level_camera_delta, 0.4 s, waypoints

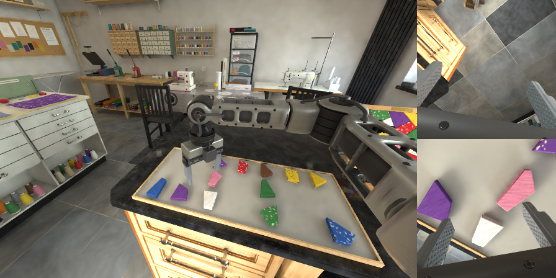R -15 342 364, 1 100 0, 83 -1 56, 89. L -312 -20 -30, 0 100 0, -92 0 -39, 110. Base. Head -23 31. Camera 412, 0 51 86, 100 0 0

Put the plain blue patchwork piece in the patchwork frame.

R349519499500455501500 L500500500 B500500500
